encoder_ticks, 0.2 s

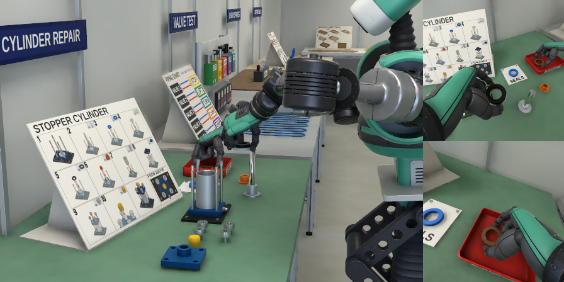R joints 38 57 -36 94 67 -50 29, 572 -267 19, 0 39 -92, 100 -1 0, 28, tips 16 17 124, 15 76 125, 6 45 62, -10 43 56, -22 42 51. L joints 113 53 -107 135 55 -54 106, 420 20 161, 0 -47 -89, -100 0 0, 28, tips 14 -18 124, 15 -76 125, 7 -45 63, -11 -43 56, -22 -42 51. Torso joints 267. Base. Camera 178 1563 525, 20 -96 -22, -98 -20 0
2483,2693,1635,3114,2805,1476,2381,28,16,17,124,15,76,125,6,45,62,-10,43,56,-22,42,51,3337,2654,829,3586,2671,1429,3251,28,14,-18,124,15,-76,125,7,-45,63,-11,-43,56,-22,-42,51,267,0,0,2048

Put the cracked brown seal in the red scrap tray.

2483,2693,1636,3115,2805,1475,2381,28,16,16,124,15,77,125,6,44,63,-10,43,56,-22,42,51,3337,2654,829,3586,2672,1429,3251,13,16,-30,122,16,-65,123,7,-45,63,-11,-43,55,-22,-42,51,267,0,0,2048
